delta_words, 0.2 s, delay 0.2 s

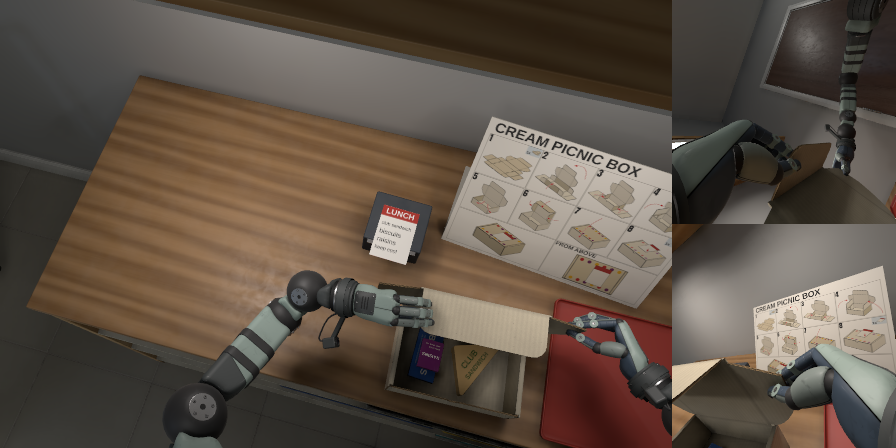R 406 908 172, -87 37 31, 34 0 94, 0, tips 12 32 105, 18 42 105, 4 44 105, -11 45 102. L 145 856 180, 95 32 -4, -29 90 34, 0, tips 15 -34 104, 18 -46 106, 4 -43 103, -10 -41 101. Base. Camera 1952, 0 93 37, 100 0 0

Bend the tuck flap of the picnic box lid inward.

R right 1 tipaway 0t505524489i498490495m500497498r501493497 L right 2 down 24 away 12 tipaway 18 ccw 3 tipright 6t497490496i500509497m500502499r500500500 B500500500
